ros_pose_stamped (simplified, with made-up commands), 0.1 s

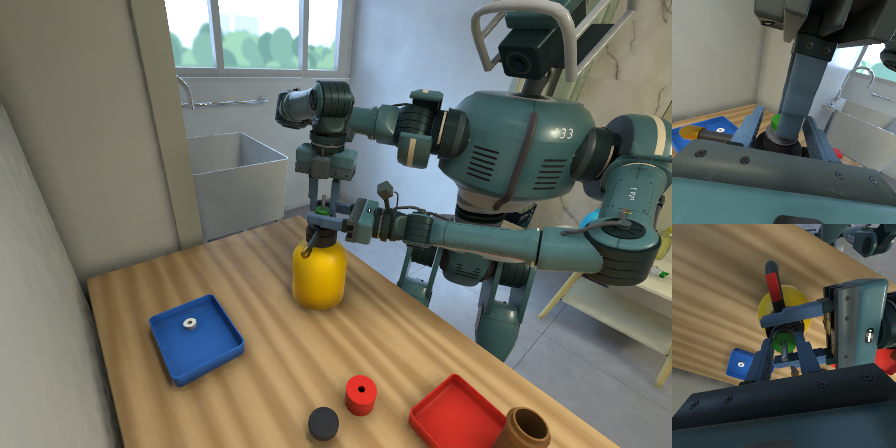R 298 -359 239, 1 -1 -100, -10 100 -1, 31. L 300 -369 224, 9 -100 0, -100 -9 0, 56. Base. Camera 851 -161 534, -83 -25 -50, -33 94 7
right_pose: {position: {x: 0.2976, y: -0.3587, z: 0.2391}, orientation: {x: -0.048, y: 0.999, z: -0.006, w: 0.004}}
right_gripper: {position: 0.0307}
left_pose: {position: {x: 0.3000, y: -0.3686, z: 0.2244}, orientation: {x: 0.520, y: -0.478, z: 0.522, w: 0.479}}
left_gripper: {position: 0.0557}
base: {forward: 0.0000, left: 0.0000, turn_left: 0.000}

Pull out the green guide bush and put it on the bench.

right_pose: {position: {x: 0.2978, y: -0.3586, z: 0.2427}, orientation: {x: -0.048, y: 0.999, z: -0.006, w: 0.004}}
right_gripper: {position: 0.0000}
left_pose: {position: {x: 0.3000, y: -0.3685, z: 0.2244}, orientation: {x: 0.520, y: -0.478, z: 0.522, w: 0.479}}
left_gripper: {position: 0.0157}
base: {forward: -0.0001, left: 0.0000, turn_left: 0.000}
